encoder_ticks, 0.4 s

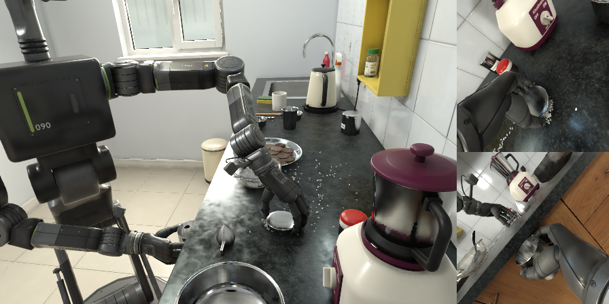R joints 11 1 -57 75 -137 -8 -126, 364 220 854, 3 100 -9, 100 -3 0, 68, tips 15 6 124, 21 88 126, 4 89 125, -12 89 121, -28 89 109. L joints 88 61 -111 91 -131 47 -109, 544 393 925, 2 0 -100, -95 -30 -2, 72, tips 14 -2 124, 21 -89 125, 4 -89 125, -13 -82 121, -28 -84 109. Torso joints 369. Camera 980 -40 1410, -76 50 -42, 57 82 -6
2169,2060,1396,2900,488,1961,615,68,15,6,124,21,88,126,4,89,125,-12,89,121,-28,89,109,3054,2738,781,3085,563,2581,803,72,14,-2,124,21,-89,125,4,-89,125,-13,-82,121,-28,-84,109,369

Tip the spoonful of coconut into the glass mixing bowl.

2169,2060,1396,2900,488,1962,614,54,16,28,123,21,77,126,4,83,124,-12,86,122,-28,90,109,3037,2750,793,3212,477,2700,966,57,16,-34,122,21,-71,124,4,-80,125,-13,-79,121,-28,-84,109,369
